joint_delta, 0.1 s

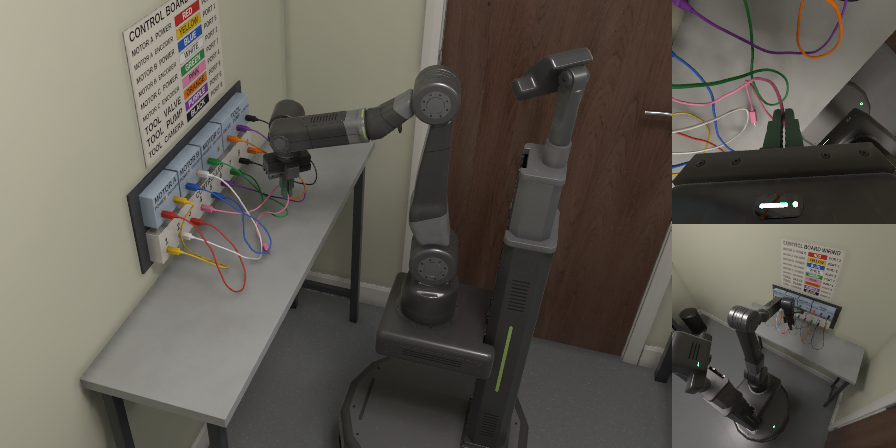R joints -8 11 92 -6 73 58, 456 -31 136, 7 -8 -99, -75 -66 0, 3. Torso joints 274. Base. Camera -84 1382 1177, 22 -77 -60, -96 -29 1

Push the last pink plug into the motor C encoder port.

R509491542531476324497 B500500500
